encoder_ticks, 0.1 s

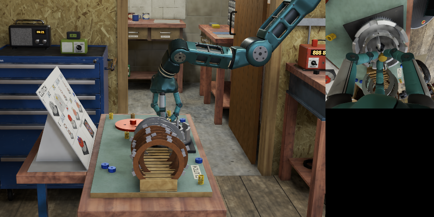R joints -12 33 66 -26 -77 -127, 587 72 111, -7 8 -99, -76 64 11, 18, tips 0 -13 149, 17 10 152, -17 10 152. Torso joints 836. Base. Camera 582 1654 597, 1 -96 -27, -100 -2 2
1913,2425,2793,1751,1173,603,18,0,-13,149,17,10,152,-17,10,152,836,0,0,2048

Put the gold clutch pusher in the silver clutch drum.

1914,2423,2774,1748,1194,613,3,0,-13,149,7,4,147,-7,5,147,836,0,0,2048
